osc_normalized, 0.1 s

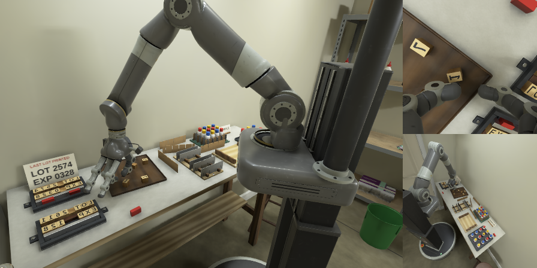R 603 6 56, 1 6 -100, 19 98 6, 24, tips 0 -25 158, 30 125 157, 0 23 160, -30 125 157. Base. Camera 186 667 571, 15 -91 -39, -98 -18 6

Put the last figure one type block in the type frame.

[-0.016, -0.038, -0.014, 0.000, -0.012, 0.099, 0.68, 0.000, 0.000, 0.000, 0.000, 0.000, 0.000, 0.000, 0.000, 0.000, 0.000, 0.000, 0.000, 0.000, 0.000, 0.000]
